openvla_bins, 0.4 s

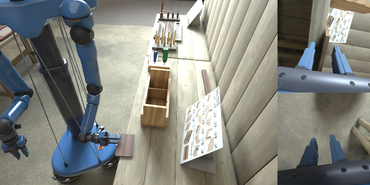R -628 338 967, 3 80 60, 94 -23 26, 30. L -122 293 1121, 100 4 -5, -1 -72 -69, 40. Base. Camera 993, -1 -72 -69

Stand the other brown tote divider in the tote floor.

128 128 128 128 128 128 81 131 128 128 128 128 128 0 128 128 128
